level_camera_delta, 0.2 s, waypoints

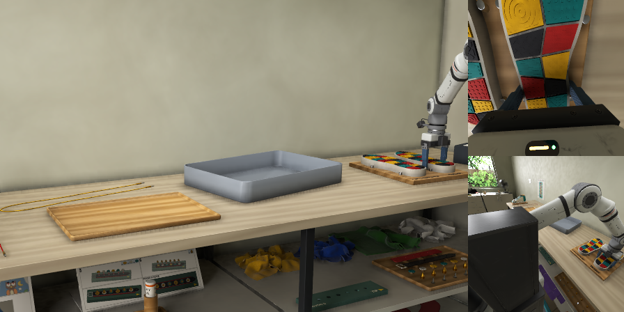R 779 455 2257, -1 100 -2, 87 1 50, 88. Base. Camera 492, 0 19 98, 100 -1 0

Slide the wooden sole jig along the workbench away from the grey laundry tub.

R520499538503505499488
